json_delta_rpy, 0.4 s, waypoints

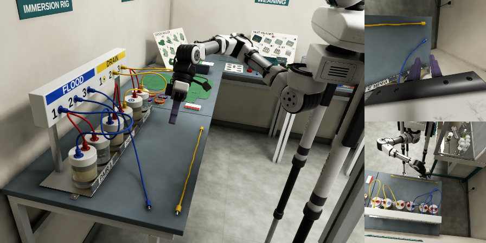R 653 214 250, 4 53 -85, -23 83 51, 23. Camera 484 960 668, 16 -86 -48, -97 -22 8

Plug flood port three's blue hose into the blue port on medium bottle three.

{"arm": {"position": {"x": 1.5, "y": 59.3, "z": -88.9}, "rotation": {"roll": -11.2, "pitch": 28.0, "yaw": -36.7}}}
